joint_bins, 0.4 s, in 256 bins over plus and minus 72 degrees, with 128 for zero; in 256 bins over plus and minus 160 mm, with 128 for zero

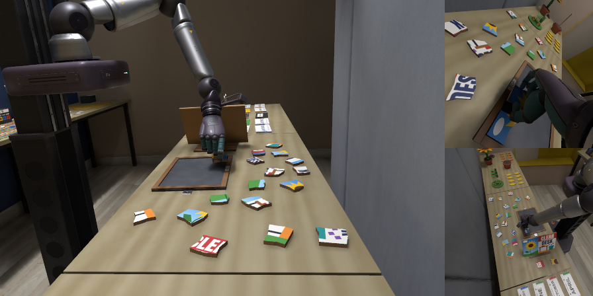R joints -48 77 -34 103 -1 20 117, 453 9 30, 1 0 -100, 14 -99 0, 23, tips 17 20 107, 17 71 108, 6 45 63, -10 43 56, -22 42 51. Torso joints 797. Base. Camera 580 -870 319, -13 95 -27, 99 11 -7

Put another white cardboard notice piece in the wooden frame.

127 129 129 127 130 131 130 19 128 128 128 128 128 128 128 128 128 128 128 128 128 128 128 128 128 128 128
